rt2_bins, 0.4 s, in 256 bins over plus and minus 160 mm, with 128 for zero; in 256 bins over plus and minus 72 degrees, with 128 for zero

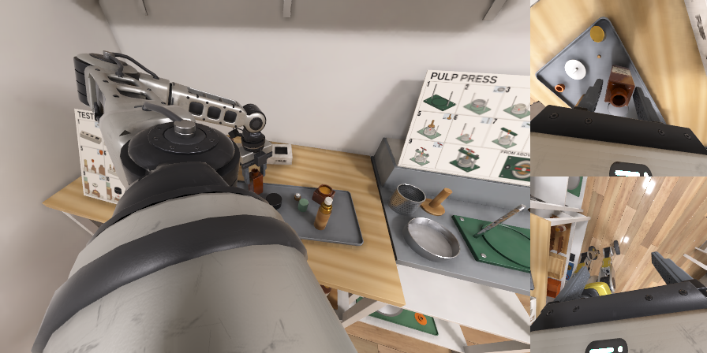R 292 -278 363, 0 0 -100, 0 -100 0, 110. L 211 515 83, 0 0 -100, 97 25 -1, 54. Base. Head 68 43. Camera 71 77 513, 27 67 -69, 93 -38 0

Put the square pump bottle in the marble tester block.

0 128 128 128 128 128 128 0 128 128 128 128 128 128 212 128 128 128 128 128
